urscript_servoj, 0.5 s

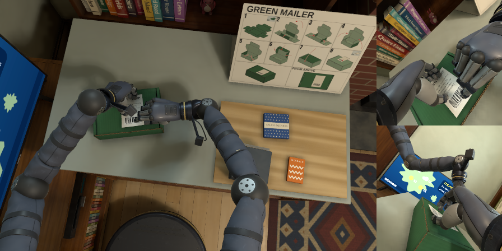R joints 75 13 -111 42 16 70 62, 581 56 259, -13 76 -64, -11 63 77, 16, tips 16 25 124, 15 67 125, 7 44 75, -10 40 66, -21 39 59. L joints 52 20 -40 82 39 -85 26, 634 109 253, -17 -7 -98, -97 21 15, 49, tips 15 -15 124, 21 -79 125, 4 -78 125, -12 -80 122, -27 -82 109. Torso joints 652. Base. Camera 351 -127 1214, 24 3 -97, 11 -99 0
servoj([1.3144, 0.2197, -1.9458, 0.7403, 0.2766, 1.2238, 1.0862]) # right
rq_move(213) # right
set_thumb([0.016, 0.025, 0.124]) # right
set_index([0.015, 0.067, 0.125]) # right
set_middle([0.007, 0.044, 0.075]) # right
set_ring([-0.010, 0.040, 0.066]) # right
set_little([-0.021, 0.039, 0.059]) # right
servoj([0.9153, 0.3416, -0.7068, 1.4313, 0.6832, -1.4791, 0.4595]) # left
rq_move(126) # left
set_thumb([0.015, -0.015, 0.124]) # left
set_index([0.021, -0.079, 0.125]) # left
set_middle([0.004, -0.078, 0.125]) # left
set_ring([-0.012, -0.080, 0.122]) # left
set_little([-0.027, -0.082, 0.109]) # left
set_torso([0.652])
set_base([0.000, 0.000, 0.0000])

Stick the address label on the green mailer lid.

servoj([1.3162, 0.2363, -1.9454, 0.7328, 0.2708, 1.2472, 1.0919]) # right
rq_move(204) # right
set_thumb([0.014, 0.021, 0.126]) # right
set_middle([0.006, 0.044, 0.075]) # right
set_ring([-0.010, 0.040, 0.065]) # right
servoj([0.9137, 0.3386, -0.7078, 1.4169, 0.6889, -1.4780, 0.4545]) # left
rq_move(115) # left
set_middle([0.004, -0.086, 0.127]) # left
set_little([-0.028, -0.082, 0.109]) # left
set_base([0.000, 0.000, -0.0002])
